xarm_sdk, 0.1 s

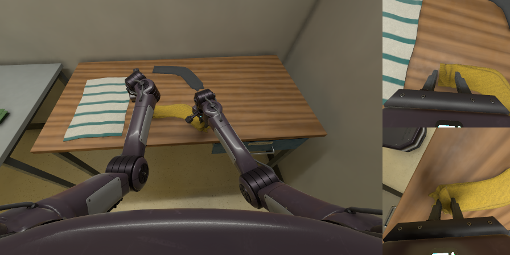R 592 -65 816, 12 -7 -99, 71 71 3, 22. L 679 224 883, 38 7 -92, 19 -98 0, 43. Base. Head 0 56. Camera 127 1 1476, 56 0 -83, 0 -100 0
right.set_servo_cartesian([591.8, -65.0, 815.9, 178.1, 7.8, 134.8])
right.set_gripper_position(173)
left.set_servo_cartesian([679.0, 224.1, 883.0, 179.9, -22.7, 10.8])
left.set_gripper_position(330)
base.move(0.0, 0.0, 0.0)
head.move(0.1, 56.0)

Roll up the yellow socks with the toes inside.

right.set_servo_cartesian([590.1, -66.4, 811.0, 178.9, 7.9, 134.4])
right.set_gripper_position(96)
left.set_servo_cartesian([679.2, 223.9, 882.9, 180.0, -22.8, 10.8])
base.move(0.2, -0.2, 0.0)
head.move(0.2, 56.0)
